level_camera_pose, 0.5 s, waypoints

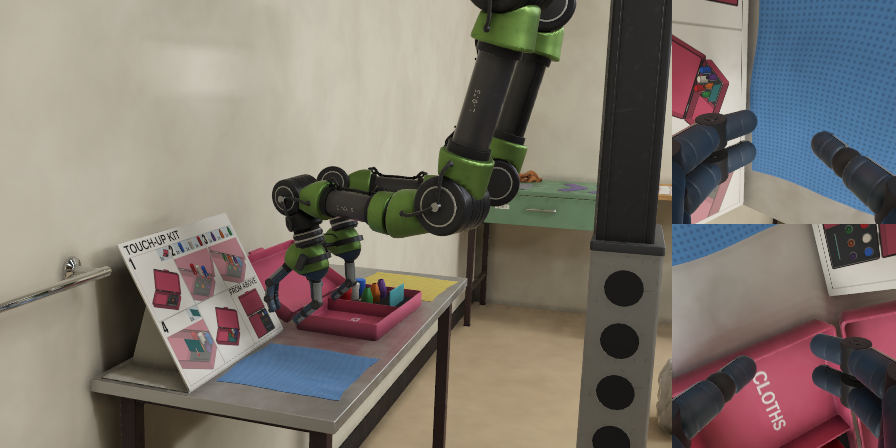R -11 452 1769, -30 94 18, -77 -34 54, 36, tips 0 -27 145, 12 26 147, -12 26 146. L -89 451 1582, -35 93 12, 87 37 -32, 36, tips 0 27 146, 12 -26 147, -12 -26 147. Base. Camera 1418, 0 17 99, 100 -2 0
R497613692470594518423466554036t500500500i500500500m500500500 L478613645465593512587537468036t500500500i500500500m500500500 B500500500

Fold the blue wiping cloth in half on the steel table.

R494613689465593513413463532036i500500499 L478613646465593513587537468036t500499500
